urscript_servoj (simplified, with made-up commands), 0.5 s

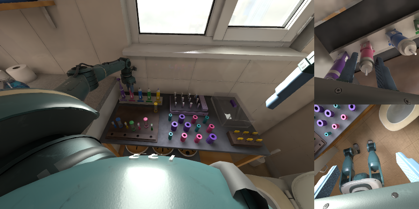R joints 133 39 -95 113 -51 98 -105, 328 -129 468, 0 0 -100, 0 -100 0, 110. L joints 68 52 -76 41 84 -77 -23, 523 545 102, 0 1 -100, -19 -98 -1, 34. Torso joints 445. Base. Head 32 47. Camera 97 42 605, 58 36 -73, 53 -85 0
right: servoj([2.3211, 0.6874, -1.6555, 1.9704, -0.8823, 1.7062, -1.8350])
right: rq_move(0)
left: servoj([1.1812, 0.9110, -1.3272, 0.7129, 1.4618, -1.3467, -0.4056])
left: rq_move(176)
set_torso([0.445])
set_base([0.000, 0.000, 0.0000])
set_head([0.5576, 0.8162])

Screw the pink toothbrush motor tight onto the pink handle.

left: servoj([1.1710, 0.9135, -1.3043, 0.7187, 1.4488, -1.3497, -1.0285])
left: rq_move(206)
set_base([0.000, 0.000, -0.0002])
